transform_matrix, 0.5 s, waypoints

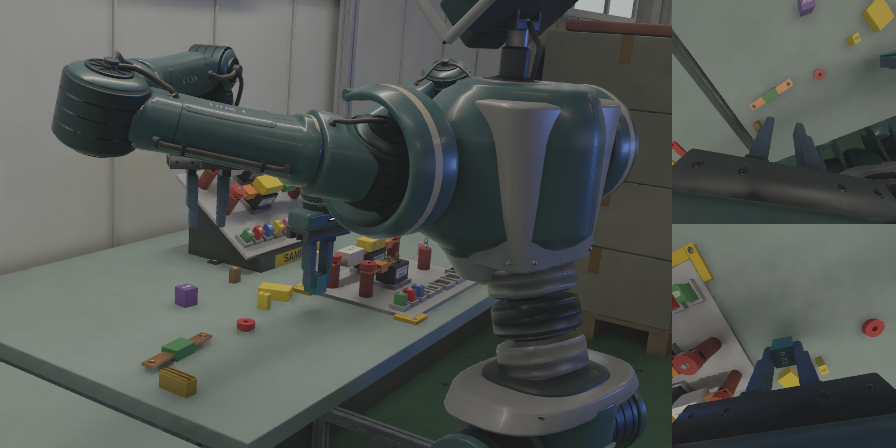R 365 20 62, 0 0 -100, -13 99 0, 27. L 328 269 201, -1 0 -100, -43 -90 0, 28. Base. Camera -612 906 480, 71 -67 -24, -67 -74 7
right matrix: -0.992 -0.125 0.004 0.365 -0.125 0.992 0.001 0.020 -0.004 0.001 -1.000 0.062; gripper: 0.027
left matrix: 0.904 -0.428 -0.007 0.328 -0.428 -0.904 0.005 0.269 -0.008 -0.001 -1.000 0.201; gripper: 0.028
base: 0.000 0.000 0.000

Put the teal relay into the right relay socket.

right matrix: -0.837 -0.548 -0.001 0.317 -0.548 0.837 0.005 -0.070 -0.002 0.004 -1.000 0.119; gripper: 0.000
left matrix: 0.904 -0.428 -0.007 0.328 -0.428 -0.904 0.005 0.268 -0.008 -0.002 -1.000 0.201
